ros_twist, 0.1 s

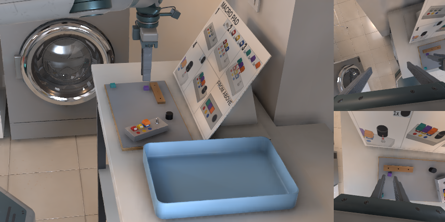R 664 38 63, 0 0 -100, 5 -100 0, 29. L 690 312 230, 0 0 -100, 0 -100 0, 128. Camera 540 -1495 868, 11 85 -52, 99 -10 5

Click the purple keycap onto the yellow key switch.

right_twist: {linear: {x: -0.008, y: 0.003, z: 0.001}, angular: {x: -0.02, y: 0.03, z: -0.06}}
right_gripper: {position: 0.029}
left_twist: {linear: {x: 0.000, y: 0.000, z: 0.000}, angular: {x: 0.00, y: 0.00, z: 0.00}}
left_gripper: {position: 0.128}
